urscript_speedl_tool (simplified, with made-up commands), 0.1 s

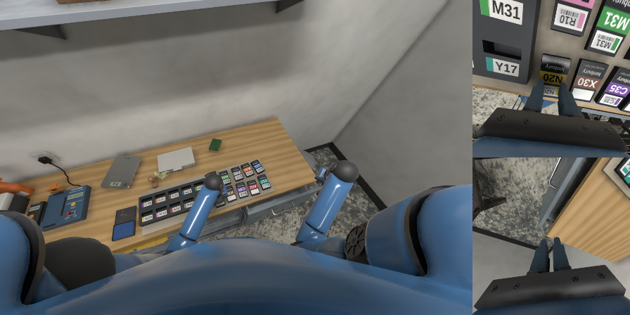R 400 687 304, 15 96 26, -86 0 51, 13. L -92 826 262, 0 100 0, 93 0 36, 30. Base. Camera 869, 0 84 54, 100 0 0

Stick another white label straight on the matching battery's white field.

right: speedl(in_tool([0.000, 0.000, 0.000, 0.00, 0.00, 0.00]), a=5)
right: rq_move(219)
left: speedl(in_tool([-0.031, 0.002, 0.003, 0.00, 0.00, 0.00]), a=5)
left: rq_move(219)
set_base([0.000, 0.000, 0.00])
